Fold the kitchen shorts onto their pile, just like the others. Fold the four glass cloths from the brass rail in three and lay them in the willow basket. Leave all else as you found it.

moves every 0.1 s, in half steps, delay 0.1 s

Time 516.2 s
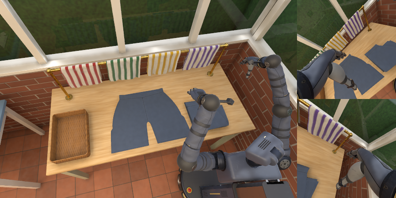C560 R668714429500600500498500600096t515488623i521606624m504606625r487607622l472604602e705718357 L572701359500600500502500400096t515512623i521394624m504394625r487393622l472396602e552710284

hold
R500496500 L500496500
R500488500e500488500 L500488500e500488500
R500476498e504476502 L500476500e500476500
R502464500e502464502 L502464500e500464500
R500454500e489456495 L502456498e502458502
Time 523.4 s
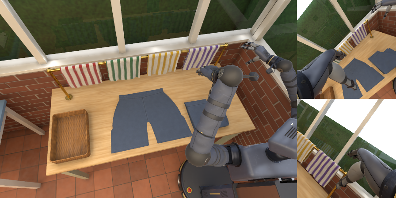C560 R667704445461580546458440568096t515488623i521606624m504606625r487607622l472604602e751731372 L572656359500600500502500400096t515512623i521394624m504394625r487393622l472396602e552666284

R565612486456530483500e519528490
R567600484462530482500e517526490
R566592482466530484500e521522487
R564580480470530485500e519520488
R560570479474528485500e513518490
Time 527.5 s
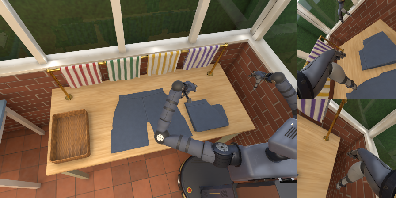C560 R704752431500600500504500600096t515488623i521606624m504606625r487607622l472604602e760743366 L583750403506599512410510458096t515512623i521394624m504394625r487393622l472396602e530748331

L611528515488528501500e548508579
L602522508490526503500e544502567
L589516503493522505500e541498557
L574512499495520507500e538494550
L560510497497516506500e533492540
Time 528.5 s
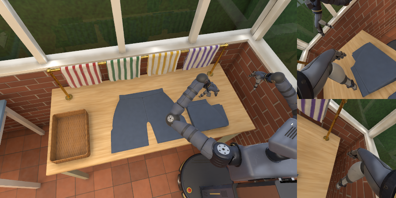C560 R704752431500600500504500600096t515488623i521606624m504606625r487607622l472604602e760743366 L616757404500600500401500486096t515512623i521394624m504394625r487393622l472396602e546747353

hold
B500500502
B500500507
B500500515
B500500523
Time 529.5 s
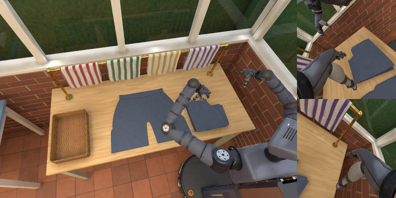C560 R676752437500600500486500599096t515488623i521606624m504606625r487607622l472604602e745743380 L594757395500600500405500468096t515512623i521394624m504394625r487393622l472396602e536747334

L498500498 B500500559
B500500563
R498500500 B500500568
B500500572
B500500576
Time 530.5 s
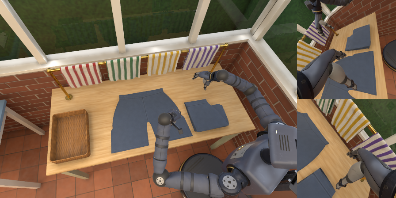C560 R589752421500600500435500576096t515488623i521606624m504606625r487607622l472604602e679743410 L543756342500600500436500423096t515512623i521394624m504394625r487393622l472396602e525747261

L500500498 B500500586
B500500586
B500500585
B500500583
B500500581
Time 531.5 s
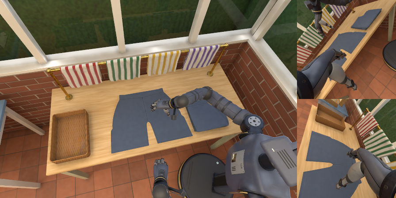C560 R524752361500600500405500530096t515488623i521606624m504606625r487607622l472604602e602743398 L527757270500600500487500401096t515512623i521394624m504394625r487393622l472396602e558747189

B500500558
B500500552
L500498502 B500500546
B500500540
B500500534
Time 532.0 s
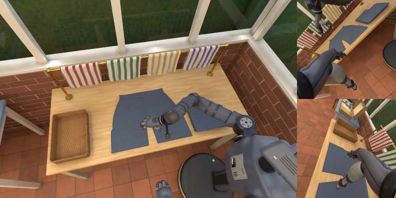C560 R510752333500600500401500510096t515488623i521606624m504606625r487607622l472604602e581743386 L531756244500600500508500400096t515512623i521394624m504394625r487393622l472396602e577747172

R500500502 L500500502 B500500528
B500500521
R500500504 B500500513
R502500504 L500500504 B500500506
hold
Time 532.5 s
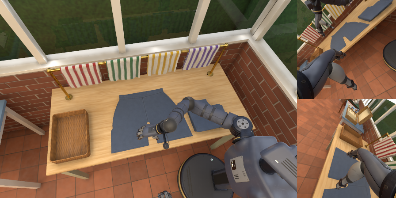C560 R507752325500600500400500504096t515488623i521606624m504606625r487607622l472604602e574743380 L533757237500600500513500401096t515512623i521394624m504394625r487393622l472396602e584747167

R500500502
hold
hold
hold
B504500495
B513500484
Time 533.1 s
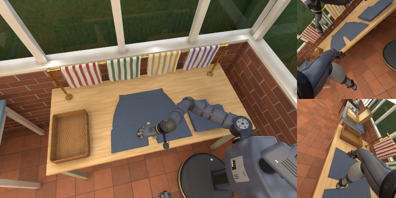C560 R507751325500600500400500505096t515488623i521606624m504606625r487607622l472604602e573743381 L533756237499600500513500401096t515512623i521394624m504394625r487393622l472396602e583747167

B525499469
R493506505 L493504505 B536499455
L491504507 B545498444
R497504506 B552497435
L498500504 B557496428
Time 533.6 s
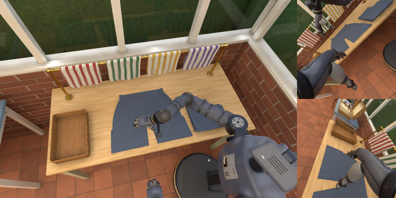C560 R498752353500600500403500522096t515488623i521606624m504606625r487607622l472604602e573744396 L507757262500600500495500400096t515512623i521394624m504394625r487393622l472396602e545747184

B559496427
B559496428
B556496432
B550497438
B542498449
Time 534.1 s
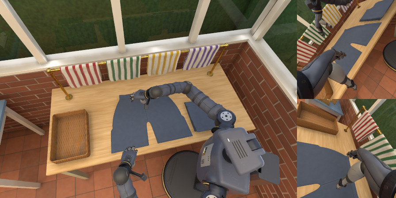C560 R492752393500600500411500545096t515488623i521606624m504606625r487607622l472604602e576744418 L480757302500600500471500404096t515512623i521394624m504394625r487393622l472396602e494747221

B532498461
R503496494 L505496493 B521499474
B510499489
R501494492 L503498492
hold
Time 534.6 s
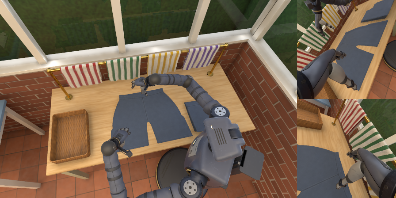C560 R492752410500600500416500554096t515488623i521606624m504606625r487607622l472604602e578743425 L471757321500600500462500408096t515512623i521394624m504394625r487393622l472396602e480747235

R502498498
hold
hold
hold
L502498498
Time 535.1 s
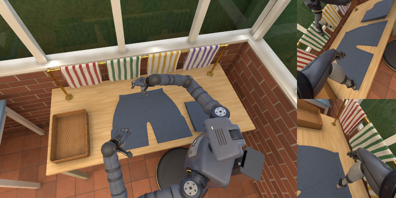C560 R493752410500600500416500554096t515488623i521606624m504606625r487607622l472604602e578743425 L471757321500600500462500408096t515512623i521394624m504394625r487393622l472396602e480747235

hold
hold
R495510505t500503501i500497501m500497500r500497500l500498501 L496508502500504500500t500497501i500503501m500503500r500503500l500502501
R487520508t500511501i500489501m500488500r500488500l500491504 L492520501500506500500t500489501i500511501m500512500r500512500l500509504
R477534513500498500500t500512501i500489501m500488500r500488500 L486532502500510500500t500488501i500511501m500512500r500512500
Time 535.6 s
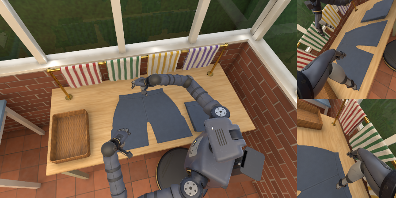C560 R492753411500600500416500554096t515489624i521604625m504605625r488605622l472603603e578744424 L471758321500600500460500408096t515511624i521396625m504395625r488395622l472397603e480748235

R472544517t500512500i500488500m500488500r500488500 L482540504500514500500t500488500i500512500m500512500r500512500
R466554522500498500500t500511500i500489500m500488500r500488500l501493503 L478550505500518500500t500489500i500511500m500512500r500512500l501507503
R463562525500498500500t500512500i500489500m500488500r500488500l501486503 L476556505500522500500t500488500i500511500m500512500r500512500l501514503
R459564527t500513500i500489500m500488500r500488500 L476558505500522500500t500487500i500511500m500512500r500512500
R459566525500498502500t500504500i500499500m500499500r500495500l500493501 L476560505500522500500t500496500i500501500m500501500r500505500l500507501
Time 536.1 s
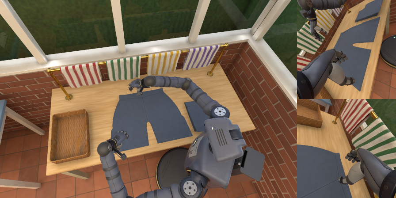C560 R482768417501600500415500552056t515511624i521582626m504582625r488582622l473584609e576750422 L465772322500600500445500417056t515489624i521418626m504418625r488418622l473416609e480753239

R461564525500496502500t501515498i500494499m500497499r500496500l500496500 L474558505500522500500t501485498i500506499m500503499r500504500l500504500
R461564525t500503500i500496500m500496500r500497500 L474558505500520502500t500497500i500504500m500504500r500503500
R459562525m500495500 L474558505500520502500t500499500i500502500m500501500
R461564525500498502500t500504500i500496500m500498500 L474558505500522500500t500488498i500508499m500506499
R461564525t500498500i500499500m500499500 L474558505500522500500t500502500i500501500m500502500
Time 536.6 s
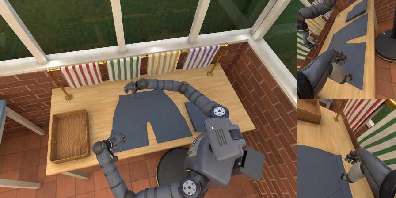C560 R471786423500600500414500550044t515518624i521577625m504577625r488577622l473580609e571756417 L458788324500600501429500429043t515480624i521423625m504421625r488423622l473420609e481757246

R459564527502498500500 L476558505498522500500
R461564527502498500500 L476558505498520502500m500499501
R461562525500496502500i500501500 L476556505500520502500
R464556522 L478552505500518500500
R468548518 L480544504500516500500
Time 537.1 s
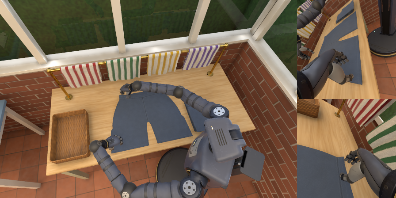C560 R462801430500600500412500548045t515517624i521576625m504577625r488577622l473580609e562758409 L452802325500600500418500443045t515483624i521423625m504423625r488423622l473420609e481759257

R476536515 L486532504500514502500
R483524510 L490522503500510502500
R491510505 L494512501
hold
hold
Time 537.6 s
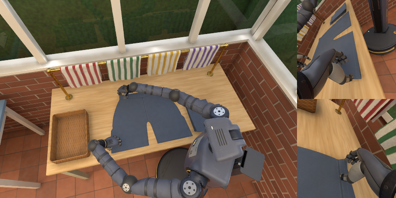C560 R457809433500600500412500548045t515517624i521577625m504577625r488577622l473580609e557758404 L449809326500600500413500450045t515483624i521423625m504423625r488423622l473420609e481759263

R502498500500498500500
R502500500
hold
hold
R500504500 L500504500
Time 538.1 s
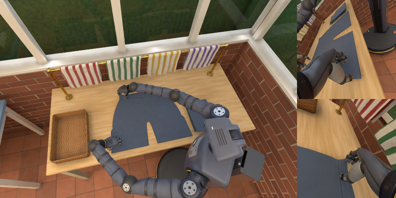C560 R457808433500600500412500547045t515517624i521577625m504577625r488577622l473580609e557758405 L449809325500600500413500450045t515483624i521423625m504423625r488423622l473420609e481759263

R500510500 L500510500
R500516500502500502500 L500516500500500498500
R500520500 L500520500502500498500
R502524500 L502522500
R502524498500500502500 L500522500
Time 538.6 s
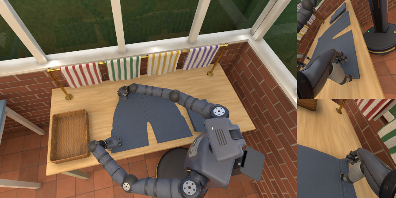C560 R457814433499600501412499547045t515517624i521577625m504577625r488577622l473580609e557760404 L449814325501600501413501450045t515483624i521423625m504423625r488423622l473420609e482761264

R500518498 L500518500500500498500
R500512500 L500514500
hold
hold
R500504500
L500502500500500500500
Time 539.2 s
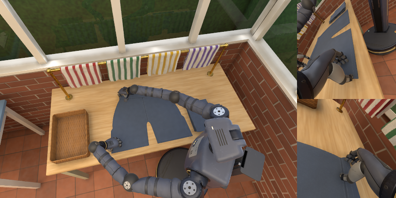C560 R457815433498600501412498547045t515517624i521577625m504577625r488577622l473580609e557761403 L449816325502600501413502450045t515484624i521424625m504423625r488423622l473420609e483761265

Rt500504500i500496500m500496500r500496500l500495500 Lt500495500i500504500m500504500r500504500l500504500
R502504500t500505500i500495500m500495500r500495500 L502504502i500505500m500505500r500505500l500505500
R504506498i500495500r500495500l500495500e509500507 L504504502t500495500i500505500m500505500r500505500l500505500
R506506497t500504500i500495500m500495500r500495500l500495500 L504504502t500496500i500505500m500505500r500505500l500505500
R506506497t500504500i500495500m500495500r500495500l500495500 L504504502t500496500i500505500m500505500r500505500l500505500
R506506499t500504500i500495500m500495500r500495500l500495500 L504504503i500505500m500505500r500505500l500505500
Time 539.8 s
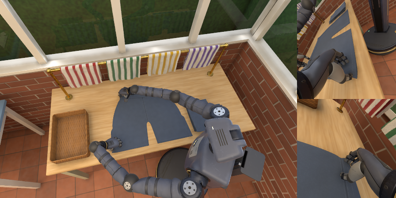C560 R458815432498600501412498547034t515521624i521570625m504570625r488570622l473572609e559761405 L450816326502600501413502450033t515478624i521430626m504429625r488430622l473428609e483762265

R506506499t500504500i500495500m500495500r500495500l500495500 L504504502t500496500i500506500m500505500r500505500l500505500
R506506497t500504500i500494500m500495500r500495500l500495500 L504504502t500496500i500506500m500505500r500505500l500505500e498496496
R506506497t500504500i500494500m500495500r500495500l500495500 L502504502t500496500i500506500m500505500r500505500l500505500
R508506497t500504500i500494500m500495500r500495500l500495500 L502504502t500496500i500506500m500506500r500505500l500505500
R508506497t500504500i500494500m500495500r500495500l500495500 L504504503t500495500i500507500m500506500r500505500l500505500
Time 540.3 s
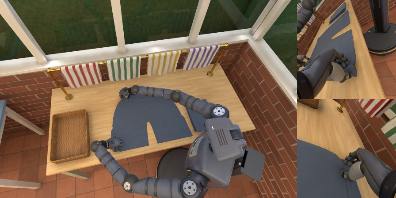C560 R459815431498600501412497547023t515526624i521564626m504564625r488563622l472565609e561762406 L451816327502600501413502450023t515474624i521436626m504436626r488437622l472435609e483762264

R506506499t500504500i500493499m500495500r500494500l500495500 L504506503t500495500i500507500m500506500r500505500l500505500
R506506497t500504500i500493499m500495500r500494500l500495500 L504506502t500495500i500508499m500506500r500505500l500505500
R506506497t500504500i500493499m500495500r500494500l500495500 L504506502t500495500i500508499m500506500r500505500l500505500
R506506497t500504500i500495500m500495500r500494500l500495500 L502506502t500495500i500508499m500506500r500506500l500505500
Rt500504500i500495500m500495500r500494500l500495500 Lt500494499i500508499m500506499r500506500l500505500
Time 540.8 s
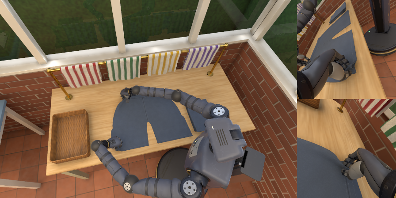C560 R460815431498600501412497547008t515532624i521555625m504556625r488554622l472557609e563763407 L453816328502600501413502450009t515468625i521444626m504444626r488445622l472443609e483762263

Rt500504500i500495500m500495500r500494499l500495500 Lt500493499i500508498m500506499r500506500l500505500
Rt500505500i500494499m500495500r500495499l500495500 Lt500492499i500507498m500507499r500505500l500505500
Rt500506500i500493498m500494500l501496500 Lt501489497i499507497m500504498l501504500
Lt503475491i498514494m501507496
Rt501517494i499490496m500495497 Lt505463483i498521491m501511494
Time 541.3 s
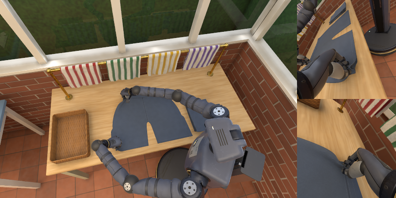C560 R461815430497600501412497547003t515533626i522552626m504551627r487547621l472550609e563763407 L453815328501600501413502450002t514465625i521449626m503448626r488453622l472450609e483762263

Rt503531487i498482493m501491495 Lt505463481i498523489m501512494
Rt505541479i497477489m501488493
Lt506462481
Lm503511494
hold
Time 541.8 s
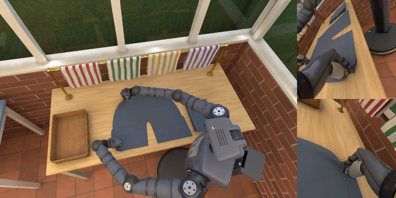C560 R461815430498600501412497547000t515535625i521550626m506550626r487547621l473549609e563763407 L453816328501600501413502450000t515463625i522449626m502449626r487452622l473451609e483762263

R502506502 L500504498m503512494
R502502502500500500500 L502496498
R502496502500498500500 L502486500498502500500
R504486502502496500500 L504472502498504502500
R506476501502494500500 L508458503498504504500
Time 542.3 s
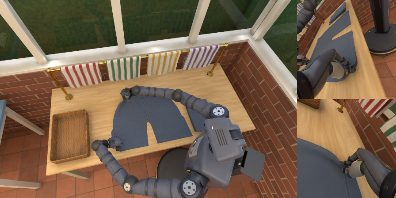C560 R461814431498600501411497546000t516535625i521550626m506550626r487547621l473549609e564763408 L454813328501600500412501452000t516464625i522449626m509448626r487452622l473451609e483762263

R510470501500494502500 L514450502498504502500
R512466503500492504500 L518444502500504500500
R514468502502492504500 L523444503500504500500
R517468504502494504500 L527446505500504500500
R517468504500494504500 L531446506500504500500
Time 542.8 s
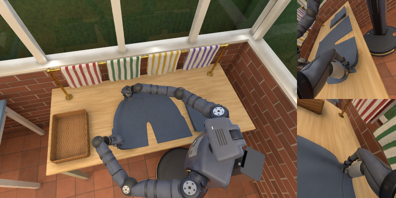C560 R464806431495600503409494540000t516535625i521550626m506550626r487547621l473549609e569762413 L459799329499600500411499455000t516464625i522449626m509448626r487452622l473451609e481759259

R519470504500494504500 L533448506500504500500
R521472504500494504500 L535450506500504500500e493486493
R523472505502494504500 L537452508500504498500e493484495
R523472505502494504500 L539454507500504498500
R523474505500494504500 L541456509500504500500
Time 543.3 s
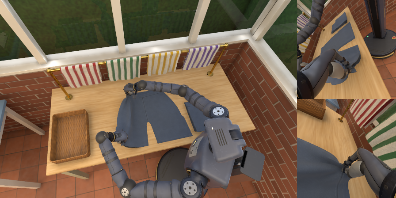C560 R469799432491600504407490535000t516535625i521550626m506550626r487547621l473549609e577761418 L467786331499600500409500458000t516464625i522449626m509448626r487452622l473451609e480755257

R525476505500494504500 L541458509500504500500
R527476505500496504500 L543460509
R525480503500496502500 L541464509500502498500e496484498
R521484504500496502500 L537470508500504498500e493476495
R517488504500496502500e520490512 L527480505e494482497
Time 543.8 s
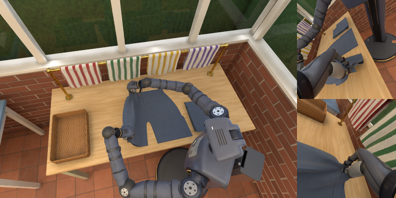C560 R476792433487599504406487531000t516535625i521550626m506550626r487547621l473549609e584760422 L479775333500600500408500461000t516464625i522449626m509448626r487452622l473451609e479752257

R512492503 L519486504
R504494502 L510492501
hold
hold
hold
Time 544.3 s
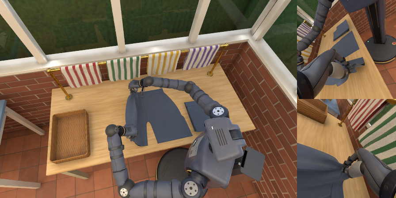C560 R477791434487599504406486530000t516535625i521550626m506550626r487547621l473549609e586759423 L482773334500600500408500461000t516464625i522449626m509448626r487452622l473451609e478751257

L500500500
hold
hold
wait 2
R506496501500496502500 L508494501
R512492501502494504500 L519488504500502500500
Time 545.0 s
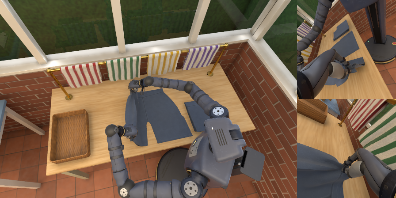C560 R477791434487599504405486529000t516535625i521550626m506550626r487547621l473549609e586759424 L482773334500600500408500461000t516464625i522449626m509448626r487452622l473451609e478751257

R519488504503490508500 L531480506
R523484505501486510500 L541474509500504500500
R531482508501484510500 L550472510
R535484506503484510500 L556474511500504500500
R535486506503486510500 L558476511
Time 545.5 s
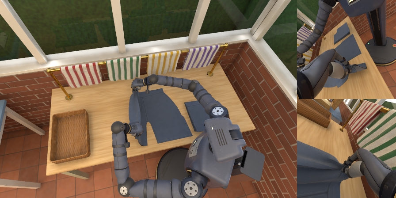C560 R485787435477597505404477515000t516535625i521551626m506550626r487547621l473549609e597759427 L495766336500600500407500465000t516464625i522449626m509448626r487452622l473451609e478750260

R535486508501490508500 L560478513500504500500
R537488508499492506500 L562482513500504500500
R537492508498492504500 L564484512500504500500
R537494508500492504500 L564488512
R537494508501492506500 L564492512500504498500
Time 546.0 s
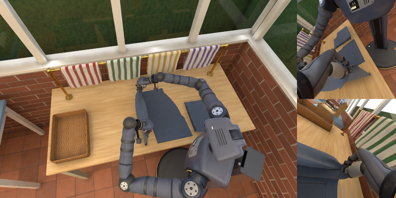C560 R493785437472596503404472509000t516535625i521551626m506550626r487547621l473549609e609757429 L510762340499600500406499467000t516464625i522449626m509448626r487452622l473451609e479749266

R537496508501492506500 L564496512500504498500
R537498510500492504500 L564498512500504500500e503494526
R537502510500492504500 L564502512500504500500
R537504508499492506500 L564504512
R537504508499492506500 L564508514500504498500
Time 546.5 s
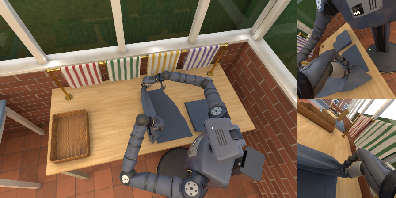C560 R504785439466594500406466501000t517535625i521551626m506550626r487547621l473549609e620755430 L529763343499600500404499470000t516463625i522449626m509448626r487452622l473451609e480749273

R537506508501492506500 L564512512500504500500
R535508508501490506500 L562516513500504500500
R535510508499490506500 L560520513
R535512508498492504500 L560522513502504500500
R535514508500492504500 L560524511502504500500
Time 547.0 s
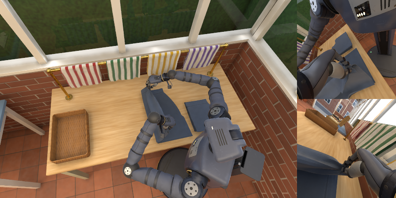C560 R513787441462592498408462494000t517535625i521551626m506550626r487547621l473549609e631753429 L544767347499600500404499474000t516463625i522449626m509448626r487452622l473451609e484752283

R533516506501492506500 L558528511500504498500
R533518508499492506500 L556532511500504498500
R531520506499492506500 L554534510500504500500
R531520506499492506500 L554536510500504500500
R529522507498492504500 L552540510500504500500
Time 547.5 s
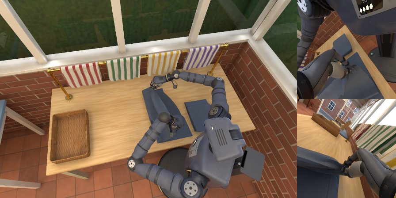C560 R522792443457590494411456487000t517535625i521551626m506550626r487547621l473549609e638752427 L560777350500600499403499478000t516463625i522449626m509448626r487452622l473451609e490757291

R529524507498490504500 L548542510502504500500
R527526507499490506500 L545544509
R525528505499492506500t503539480e513510492 L543546509500504500500
R523528505499492506500 L543550507500504500500
R523528505499490506500 L539552507500504500500e520520512
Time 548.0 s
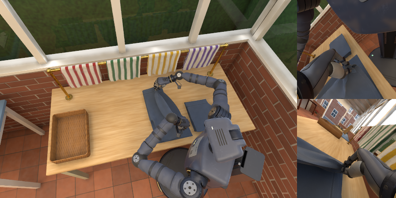C560 R529800445452587489415451481000t517536625i521551626m506550626r487547621l473549609e642755425 L572790353499600500402499481000t516464625i522449626m509448626r487452622l473451609e496764296

R521530504499490506500 L535554506500504500500e515512510
R521532506499490506500 L533554506502504500500e515514510
R519534504499490506500 L529556507502504498500
R515532504499490506500 L525558505500506498500
R511530505499488506500 L518554502500506500500
